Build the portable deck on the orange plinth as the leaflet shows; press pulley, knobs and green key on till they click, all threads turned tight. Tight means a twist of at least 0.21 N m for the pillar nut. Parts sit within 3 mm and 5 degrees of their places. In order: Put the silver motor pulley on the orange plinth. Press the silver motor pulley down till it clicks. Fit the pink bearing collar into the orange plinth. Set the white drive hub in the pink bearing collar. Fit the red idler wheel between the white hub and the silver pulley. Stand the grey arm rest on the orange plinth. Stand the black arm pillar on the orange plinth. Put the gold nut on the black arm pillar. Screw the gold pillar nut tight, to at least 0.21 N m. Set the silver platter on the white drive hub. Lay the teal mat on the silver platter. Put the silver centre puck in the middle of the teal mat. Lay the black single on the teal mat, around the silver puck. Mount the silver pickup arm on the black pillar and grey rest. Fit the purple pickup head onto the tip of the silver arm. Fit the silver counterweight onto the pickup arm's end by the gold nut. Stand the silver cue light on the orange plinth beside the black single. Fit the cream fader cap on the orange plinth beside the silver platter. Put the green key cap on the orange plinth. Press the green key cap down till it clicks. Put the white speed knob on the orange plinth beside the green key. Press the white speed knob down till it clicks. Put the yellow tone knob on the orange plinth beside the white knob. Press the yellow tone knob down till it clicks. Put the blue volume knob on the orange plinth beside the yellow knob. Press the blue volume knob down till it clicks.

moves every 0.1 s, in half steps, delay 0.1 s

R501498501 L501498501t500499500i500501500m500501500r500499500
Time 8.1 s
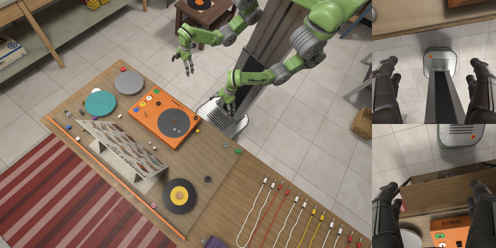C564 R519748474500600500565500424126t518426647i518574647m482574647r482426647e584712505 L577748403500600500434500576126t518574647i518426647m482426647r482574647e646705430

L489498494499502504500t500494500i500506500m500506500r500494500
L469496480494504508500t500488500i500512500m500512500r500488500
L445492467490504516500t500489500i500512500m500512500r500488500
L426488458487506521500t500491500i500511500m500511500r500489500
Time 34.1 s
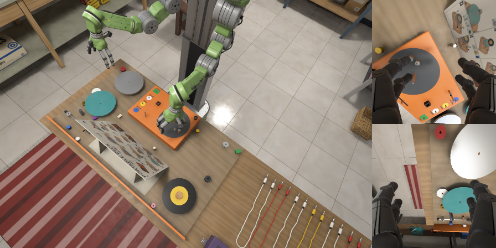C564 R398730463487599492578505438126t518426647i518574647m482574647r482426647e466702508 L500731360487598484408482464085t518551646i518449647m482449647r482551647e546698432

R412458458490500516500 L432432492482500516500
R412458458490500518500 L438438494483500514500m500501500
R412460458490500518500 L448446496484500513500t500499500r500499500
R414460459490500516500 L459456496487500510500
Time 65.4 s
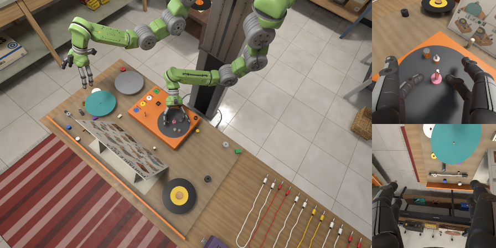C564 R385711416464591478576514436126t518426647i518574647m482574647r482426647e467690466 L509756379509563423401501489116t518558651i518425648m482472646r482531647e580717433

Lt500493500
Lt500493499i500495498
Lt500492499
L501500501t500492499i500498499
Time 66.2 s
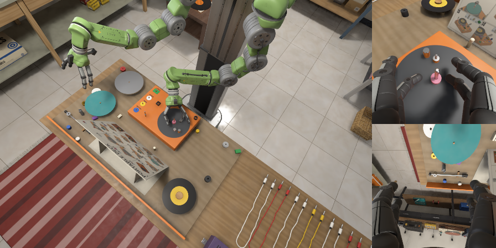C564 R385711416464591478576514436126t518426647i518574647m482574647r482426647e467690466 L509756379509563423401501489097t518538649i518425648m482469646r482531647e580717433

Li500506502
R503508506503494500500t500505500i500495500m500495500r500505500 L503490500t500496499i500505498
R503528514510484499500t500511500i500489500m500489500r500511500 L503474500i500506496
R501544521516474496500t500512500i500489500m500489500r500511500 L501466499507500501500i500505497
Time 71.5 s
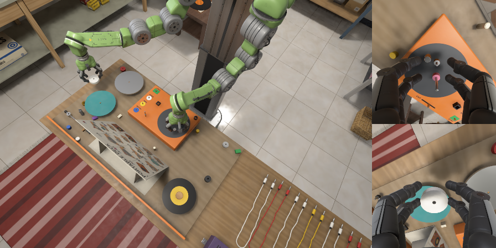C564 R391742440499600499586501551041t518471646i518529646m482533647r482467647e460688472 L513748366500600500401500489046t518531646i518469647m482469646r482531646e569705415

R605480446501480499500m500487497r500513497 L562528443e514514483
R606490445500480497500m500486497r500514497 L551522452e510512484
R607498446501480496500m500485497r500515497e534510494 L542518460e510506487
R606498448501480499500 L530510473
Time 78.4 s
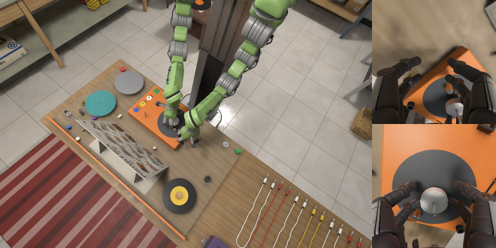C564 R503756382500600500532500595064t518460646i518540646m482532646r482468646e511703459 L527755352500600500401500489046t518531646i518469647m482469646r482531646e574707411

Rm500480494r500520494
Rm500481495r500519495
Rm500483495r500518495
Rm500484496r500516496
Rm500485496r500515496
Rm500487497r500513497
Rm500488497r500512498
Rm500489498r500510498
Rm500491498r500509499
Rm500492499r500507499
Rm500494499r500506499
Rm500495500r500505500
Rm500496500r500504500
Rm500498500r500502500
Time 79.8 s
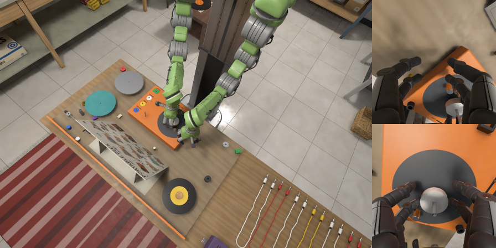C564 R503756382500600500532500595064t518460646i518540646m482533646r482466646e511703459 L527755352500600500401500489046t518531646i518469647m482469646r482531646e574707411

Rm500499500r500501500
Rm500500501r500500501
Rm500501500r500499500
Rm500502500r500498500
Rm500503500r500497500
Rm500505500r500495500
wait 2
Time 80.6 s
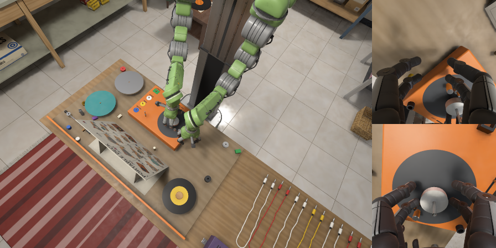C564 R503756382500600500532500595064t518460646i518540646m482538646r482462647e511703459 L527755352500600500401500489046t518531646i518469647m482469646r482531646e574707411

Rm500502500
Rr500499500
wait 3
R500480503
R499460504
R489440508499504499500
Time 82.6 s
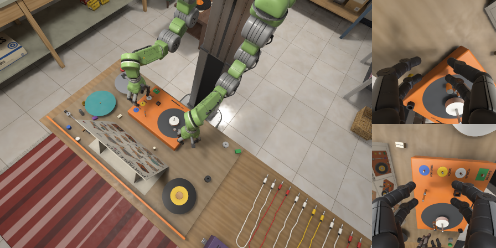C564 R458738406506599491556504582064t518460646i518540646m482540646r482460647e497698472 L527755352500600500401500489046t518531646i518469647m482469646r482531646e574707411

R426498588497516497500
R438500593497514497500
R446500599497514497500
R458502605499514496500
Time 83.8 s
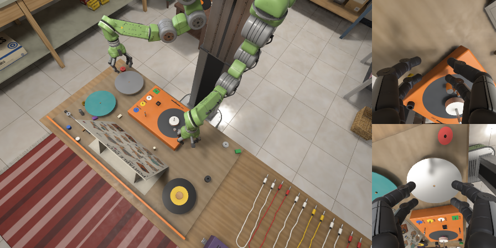C564 R427747465512597481580502560064t518460646i518540646m482540646r482460647e494699491 L527755352500600500401500489046t518531646i518469647m482469646r482531646e574707411

R483552559500512497500
R487542547501508499500
R492534537500506500500
R496520521500504500500
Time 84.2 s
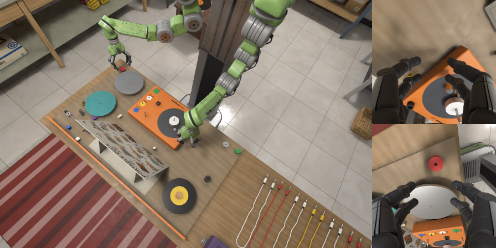C564 R423757478514597478584500554064t518460646i518540646m482540646r482460647e492703494 L526755352500600500401500489046t518531646i518469647m482469646r482531646e574707411

hold
hold
hold
R503498500
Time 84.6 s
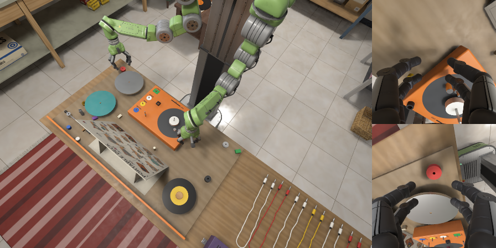C564 R422760480514597478585500552064t518460646i518540646m482540646r482460647e491704495 L526755352500600500401500489046t518531646i518469647m482469646r482531646e574707411

hold
R506500500 L504500501
hold
R504498499
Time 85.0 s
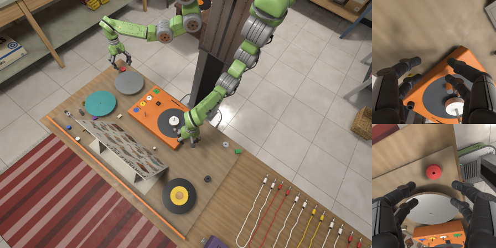C564 R423760480513597478585500552064t518460646i518540646m482540646r482460647e491704495 L527755352500600500401500489046t518531646i518469647m482469646r482531646e574707411

L503498500
hold
Rt500503500i500497500m500497500r500503500
Rt500505500i500495500m500495500r500505500
Rt500505500
Rt500505500i500495500m500495500r500505500
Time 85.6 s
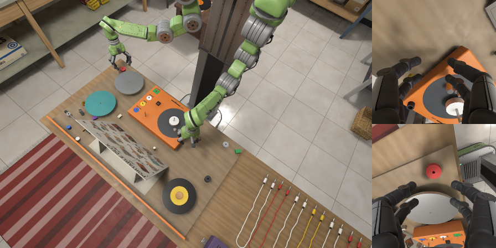C564 R423760480513597478585500552060t518462647i518538646m482538646r482462647e492704495 L527755352500600500401500489046t518531646i518469647m482469646r482531646e574707411

Rt500505500i500495500m500495500r500505500
Rt500503500i500495500m500495500r500505500
Rt500510498i500486497m500486497r500514497
Rt500502500i500497500m500497500r500503500
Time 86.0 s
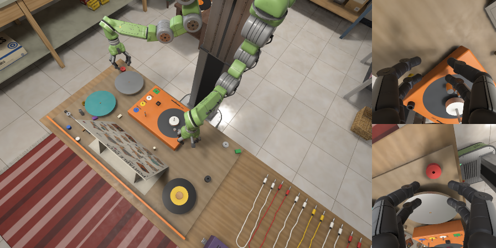C564 R423760480513597478585500552047t518468647i518532646m482532646r482468647e492704495 L527755352500600500401500489046t518531646i518469647m482469646r482531646e574707411

Rt500499500i500502500m500502500r500498500
hold
R501502501i500504501
R501516501
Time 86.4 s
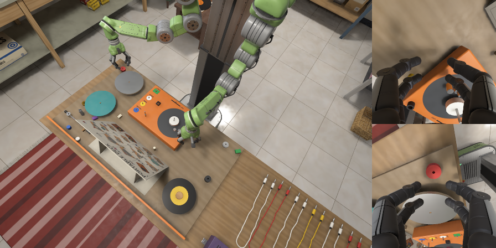C564 R423760480513597478585500552045t518469646i518530646m482531646r482469646e492704495 L527755352500600500401500489046t518531646i518469647m482469646r482531646e574707411

R501532501
R503542500
R501542501
R501536501
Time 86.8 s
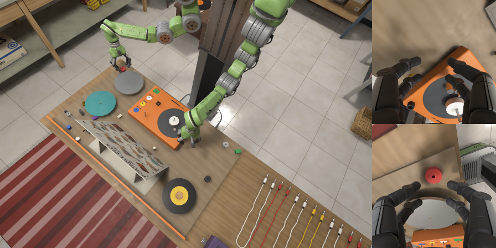C564 R423766480514597478585500552047t518469646i518532647m482532646r482469646e491706495 L527755352500600500401500489046t518531646i518469647m482469646r482531646e574707411

R501526501
R501512501
hold
R503498500
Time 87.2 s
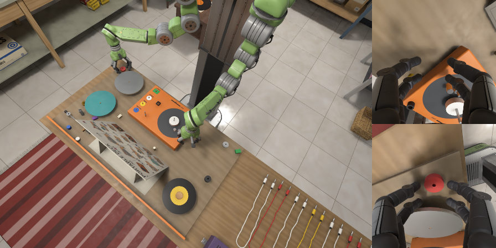C564 R423772480514597478585500552047t518469646i518532647m482532646r482469646e491708495 L527755352500600500401500489046t518531646i518469647m482469646r482531646e574707411

hold
Rt500502501i500497500m500498501r500502501
Rt500508501i500491500m500492501r500508501
R503500503t500512500i500488500m500489500r500512500
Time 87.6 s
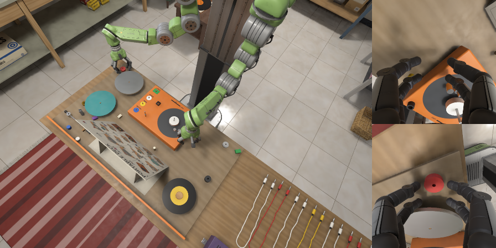C564 R423772480513597478585500552046t518469646i518531647m482532646r482469646e491708495 L527755352500600500401500489046t518531646i518469647m482469646r482531646e574707411

Rt500502499i500498499m500498499r500502499
Rt500507498i500490497m500490497r500510497
Rt500513495i500481493m500482493r500518493
Rt500521492i500471489m500472489r500528489
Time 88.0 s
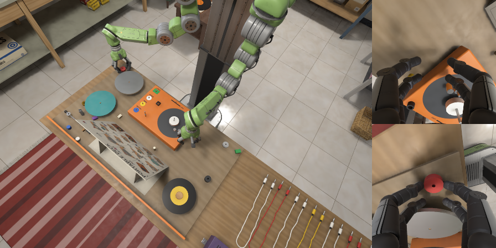C564 R423772480513597478585500552032t518476646i518524646m482524646r482477646e492708495 L527755352500600500401500489046t518531646i518469647m482469646r482531646e574707411

Ri500473489m500479491r500521491
R501494499t500521492i500472489m500488495r500512495
R503478500m500491497r500509497
R503458500
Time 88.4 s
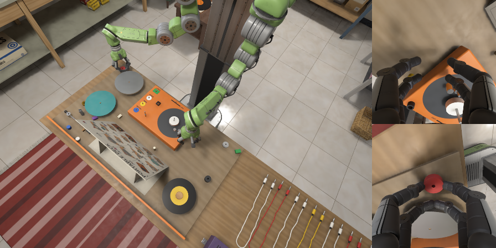C564 R423772480513597478585500552027t518478646i518521646m482506640r482495640e491708495 L527755352500600500401500489046t518531646i518469647m482469646r482531646e574707411

R503438497
R506424489500502500500t500518493i500472489 L507500499
R510414470t500517494i500474490m500493497r500507497 L521498490
R517412449500502497500t500516494i500475490m500494497r500506497 L541498479
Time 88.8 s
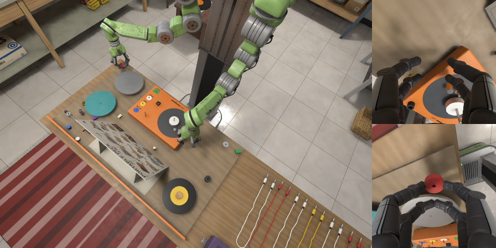C564 R423758478513597478586501551027t518479646i518522646m482506641r482494641e493703494 L527755352500600500401500489046t518531646i518469647m482469646r482531646e574707411

R523420426500504497500t500516495i500476491m500495498 L561498470
R527436411i500477491r500505498 L574498463
R531454401500502500500t500515495i500477492m500496498r500504498 L581496459
R532468397500502500500i500479493m500497499r500503499 L583496456
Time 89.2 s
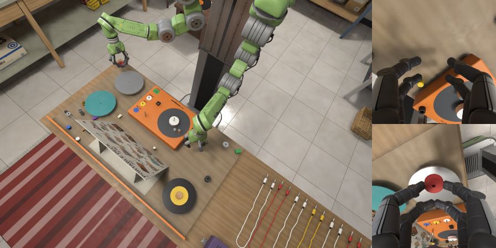C564 R427745465513597478587500549027t518479646i518522646m482506641r482494641e493700492 L538754346500600500401500489046t518531646i518469647m482469646r482531646e577707411

R534480393499504499500t500513495i500480493m500498499r500501499 L576498460
R532488391t500512496i500482494m500499500 L568498466
R532494391497504500500i500483494m500501500r500499500 L557496472
R535496394497504500500t500511496 L545496477
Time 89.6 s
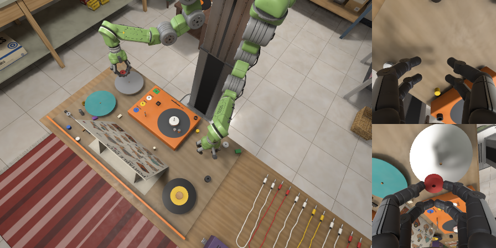C564 R433740443512597478588499548028t518478646i518522646m482507641r482493642e494701486 L553754338500600500401500489046t518531646i518469647m482469646r482531646e581706408

R540498395497504500500m500501500 L525498489
R542498395t500512496i500482494m500499500r500501500
R548500398500504500500t500513495i500481493m500498499r500502499 L501498501
R554498401t500514495i500480493m500497499r500503499
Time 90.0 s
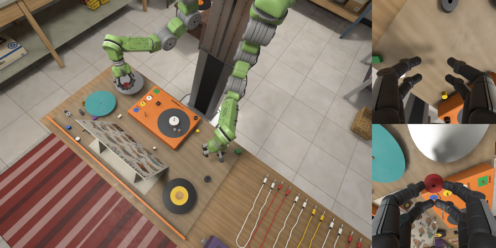C564 R442740419512597478589500545028t518478646i518522646m482508642r482493642e492703477 L559754334500600500401500489046t518531646i518469647m482469646r482531646e583706407

R562498404497504500500
R566498408
R574498415497504500500
R579498421497504500500t500513496i500481494m500499500r500501500
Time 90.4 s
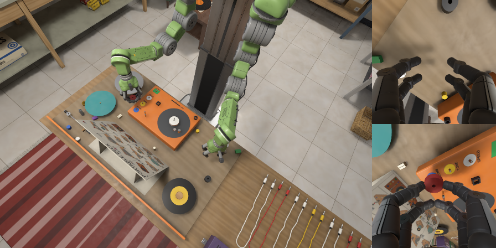C564 R453740401511597478590499543028t518478646i518522646m482507641r482493641e493704471 L559754334500600500401500489046t518531646i518469647m482469646r482531646e583706407

R586498428497504500500
R593498435497504500500
R598498442t500512496i500483494m500499500r500500499
R600498448499504499500t500511496i500484494m500501500r500499500
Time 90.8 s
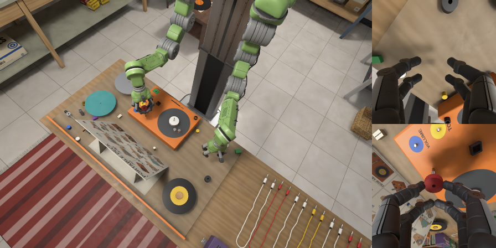C564 R470740386511597477591500541028t518478647i518522646m482507642r482493642e498705464 L559754334500600500401500489046t518531646i518469647m482469646r482531646e583706407

R603500450t500510497i500485495m500502501r500498501
R602502452500504500500
R598504453t500511496i500484495m500501500r500500501
R592508456499502499500r500501500
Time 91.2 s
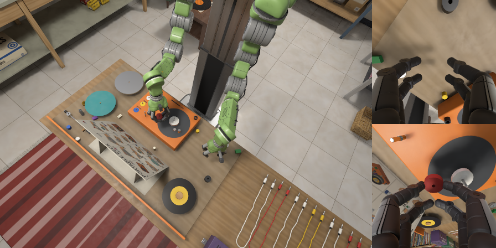C564 R491740375510597477592500539028t518478647i518522646m482509643r482492642e504706459 L559754334500600500401500489046t518531646i518469647m482469646r482531646e583706407

R581518465499502499500
R565528472
R540538483497502500500
R521540493
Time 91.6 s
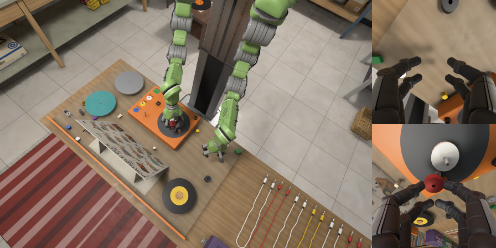C564 R508744366509597477593500537028t518478647i518522646m482509642r482492643e510706454 L559754334500600500401500489046t518531646i518469647m482469646r482531646e583706407

R506526500i500483494m500499500r500501499
hold
hold
hold
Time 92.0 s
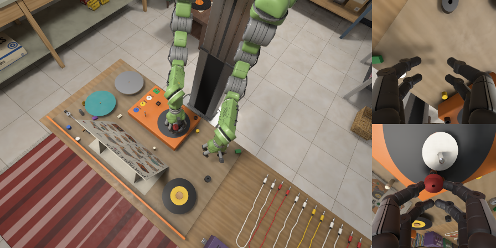C564 R511750365509597476593500537028t518478647i518522646m482508642r482493642e511708455 L559754334500600500401500489046t518531646i518469647m482469646r482531646e583706407

hold
hold
R499498504 L499498504
R496498504
hold
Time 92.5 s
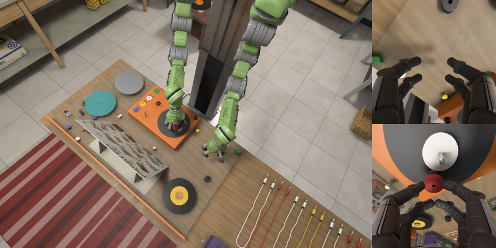C564 R511750365509597476593500537028t518478647i518522646m482508642r482493642e511708455 L559754334500600500401500489046t518531646i518469647m482469646r482531646e583706407

hold
hold
R500502503
R500506506
R500508506
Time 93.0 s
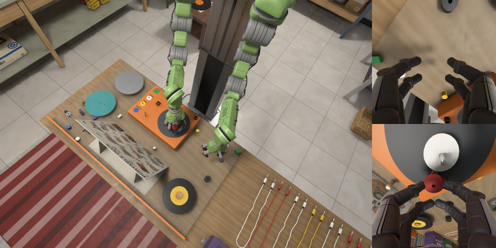C564 R510750365509597476593500537028t518478647i518522646m482508642r482493642e511708455 L559754334500600500401500489046t518531646i518469647m482469646r482531646e583706407

R500508503
R499508501
R500510503
R500510503
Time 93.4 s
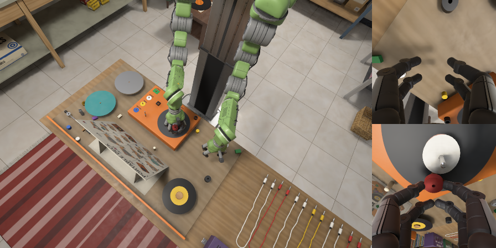C564 R510752365509597476593500537028t518478647i518522646m482508642r482493642e511708455 L559754334500600500401500489046t518531646i518469647m482469646r482531646e583706407

R500510503
R500510503
R499510504
R500508503
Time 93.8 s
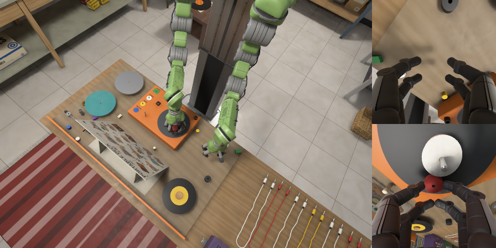C564 R510755365509597476593500537028t518478647i518522646m482508642r482493642e511709456 L559754334500600500401500489046t518531646i518469647m482469646r482531646e583706407

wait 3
Rt500506498i500491498
Rt500501500i500499500
Rt500499500i500501500m500501500r500499500
Rt500498500i500502500m500502500r500498500
Rm500503500r500497500
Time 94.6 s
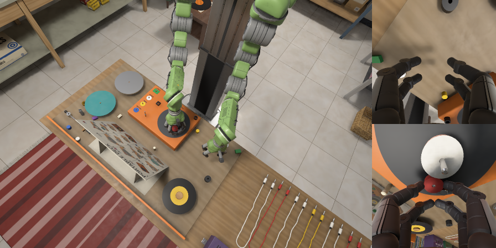C564 R510756365509597476593500537032t518476647i518524647m482509642r482492642e511709456 L559754334500600500401500489046t518531646i518469647m482469646r482531646e583706407

Rt500497500i500503500m500504501r500496501
Rt500492500i500508500m500515503r500484503
Rt500494500i500507500m500517504r500482504
Rt500497500i500504500m500515503r500484503
Rm500509502r500490502
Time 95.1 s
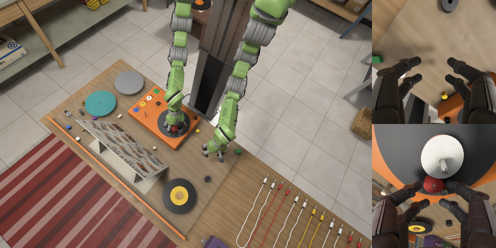C564 R510756365509597476593500537044t518470647i518530647m482520645r482480644e511709456 L559754334500600500401500489046t518531646i518469647m482469646r482531646e583706407

Rm500505501
hold
Rr500498500
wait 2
R499478504500502500500
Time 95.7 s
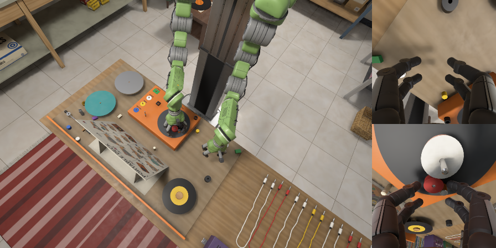C564 R510756365509597476593500537045t518470647i518531647m482530647r482470646e511709456 L559754334500600500401500489046t518531646i518469647m482469646r482531646e583706407

R494460503500504500500
R480448500501516501500
R460450500504528504500 L497496500
R443454497506534506500 L493486487497500500500
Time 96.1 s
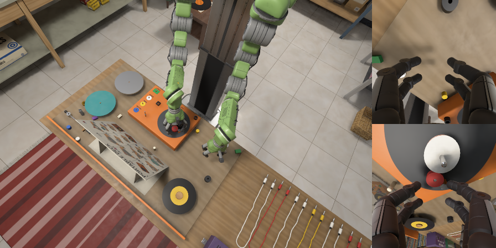C564 R509749365508597476595500532045t518470647i518531647m482530647r482469646e511708455 L559754334500600500401500489046t518531646i518469647m482469646r482531646e583706407

R436462496503534506500 L489472472493500501500
R434466496503536506500 L484460456490500504500
R432466497501536507500 L482452445487500504500
R432466497501536507500 L479444436486500506500
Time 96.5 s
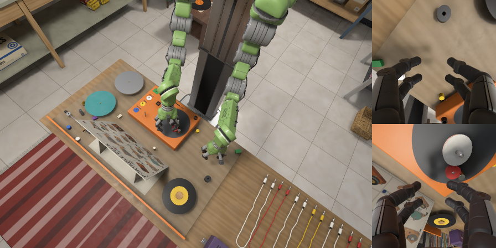C564 R496741364499597477600503508045t518470647i518531647m482530647r482469646e508704451 L557749329499600496401498489046t518531646i518469647m482469646r482531646e581704403

R432466497500536508500 L476440431483500506500
R434466496499536507500 L476438431483500506500
R432468497497534508500 L476442436484500504500
R434468499496534507500 L479448442484500504500
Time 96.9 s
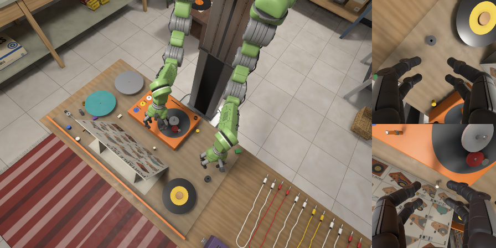C564 R482734363488597479598508482045t518470647i518531647m482530647r482469646e504700447 L552738314495599486401494490046t518531646i518469647m482469646r482531646e578699393

R434466499496536507500 L483456452487500504500
R434466499496536507500 L486460460490500504500
R432466497494536508500 L489468469492500503500
R434466496493534510500 L494480483
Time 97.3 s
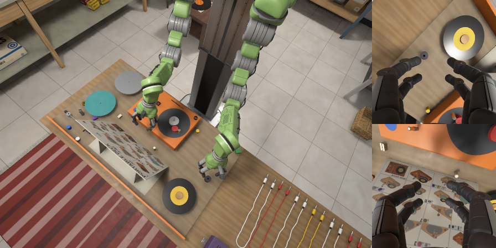C564 R466727362478596481589512455045t518470647i518531647m482530647r482469646e499695442 L548728302493597478401490490046t518531646i518469647m482469646r482531646e576693385

R434466496492534508500 L497492497
R434466499492534508500 L500498503
R434466499492534508500
R434468499489534508500
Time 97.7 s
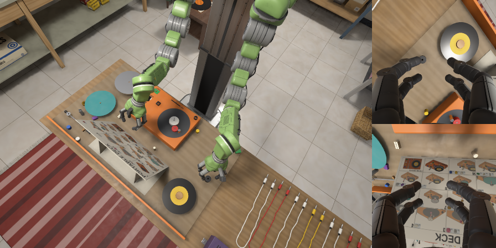C564 R454721360469593482576514437045t518470647i518531647m482530647r482469646e496692439 L547727300492597476401489490046t518531646i518469647m482469646r482531646e575692384

R432466497487534510500
R432468497487532510500
R435466497487532510500
R434466499486532508500
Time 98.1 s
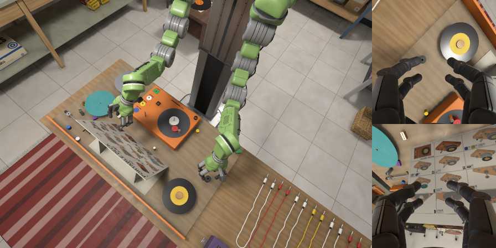C564 R439715359459590484558512420045t518470647i518531647m482530647r482469646e491688436 L547727300492597476401489490046t518531646i518469647m482469646r482531646e575693384

R434466499486532508500
R434466499484532510500
R435468500484530510500
R442472499484526510500
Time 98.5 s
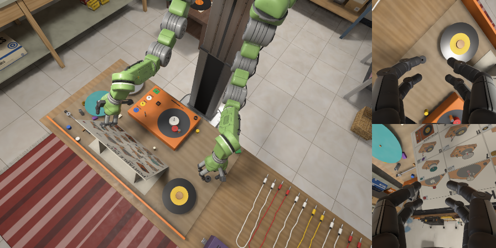C564 R425708358451586486538507408045t518470647i518531647m482530647r482469646e486683432 L547727300492597476401489490046t518531646i518469647m482469646r482531646e575693384

R453476499487520507500
R473484501493512504500
R492492503496504501500
hold
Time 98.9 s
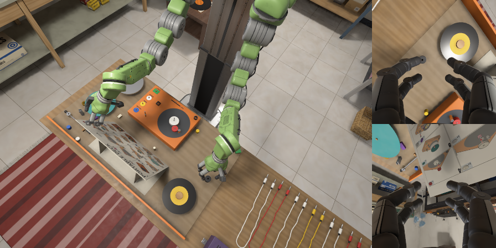C564 R415704357445582487523500403045t518470647i518531647m482530647r482469646e482679431 L547727300492597476401489490046t518531646i518469647m482469646r482531646e575693384

hold
hold
hold
B500497500
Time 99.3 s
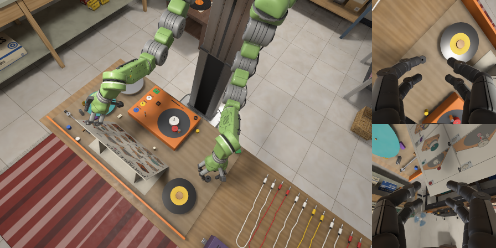C564 R416704357445582487523500403045t518470647i518531647m482530647r482469646e483679431 L548727300492597476401489490046t518531646i518469647m482469646r482531646e575693384

B500488500
B499475500
B499463500
B499452499
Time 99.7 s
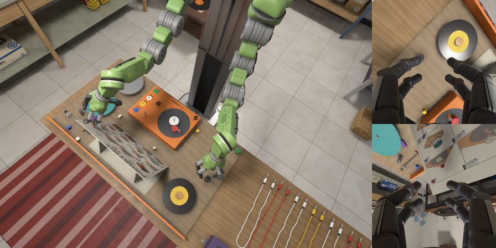C564 R412703360444582487523500403045t518470647i518531647m482530647r482469646e479679434 L544727303492597476401489490046t518531646i518469647m482469646r482531646e572693387

B499443499
B499438499
B499436499
B498438499
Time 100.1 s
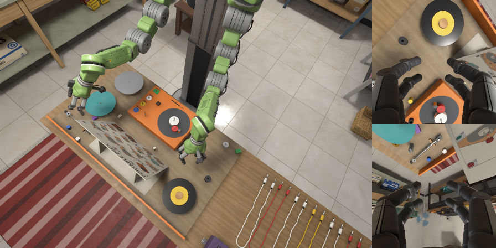C564 R391704377445582487523499403045t518470647i518531647m482530647r482469646e462680448 L523726320492597476401490491046t518531646i518469647m482469646r482531646e555693402

B498442500
B499449500
B500458500
B499470499
